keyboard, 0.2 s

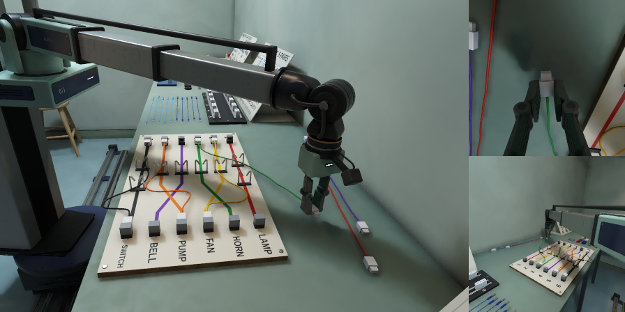R 180 372 532, 0 100 0, -93 0 -36, 16. Camera 415, 2 44 90, 100 -4 0

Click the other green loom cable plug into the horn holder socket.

> a3 r46 w3 x16
